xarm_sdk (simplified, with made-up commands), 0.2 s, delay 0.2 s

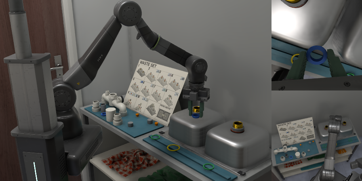R 271 -542 162, 0 1 -100, -24 -97 -1, 38. Base. Camera -1185 -648 781, 91 24 -33, 24 -97 -5
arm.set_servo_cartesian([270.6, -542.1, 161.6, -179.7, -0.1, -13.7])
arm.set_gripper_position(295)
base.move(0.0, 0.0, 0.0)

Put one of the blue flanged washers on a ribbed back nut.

arm.set_servo_cartesian([246.2, -660.7, 180.0, -180.0, -0.1, -13.7])
arm.set_gripper_position(236)
base.move(0.0, -0.1, 0.0)
